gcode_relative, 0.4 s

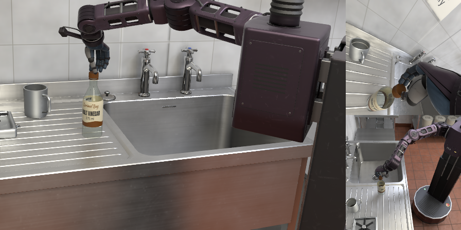R 656 -285 1113, 2 -1 -100, 27 -96 1, 12, tips 0 28 101, 19 50 103, 4 56 103, -10 53 102, -23 54 92. Camera -148 1096 1584, 33 -87 -35, -92 -38 8

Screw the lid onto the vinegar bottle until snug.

G91 G1 X-1.5 Y-0.5 Z10.3 A-0.2 B0.1 C17.2 S0.0
